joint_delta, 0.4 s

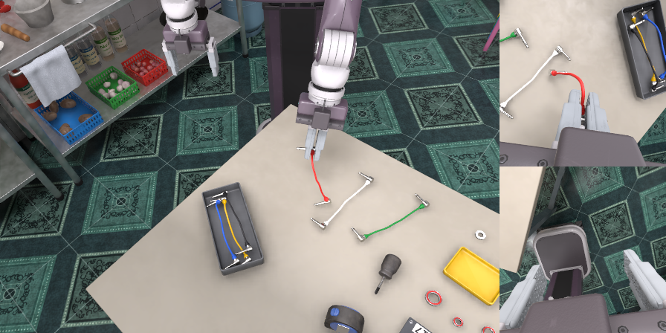R joints 5 8 45 100 0 28 -5, 386 -220 220, 0 0 -100, 0 -100 0, 94. L joints -9 40 35 65 13 18 -5, 601 87 178, 36 -13 -92, -5 -99 12, 9. Torso joints 817. Camera 1136 94 832, -59 -17 -79, -15 98 -9

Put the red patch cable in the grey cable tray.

R500501500499500501500500 L446588412410469499726491
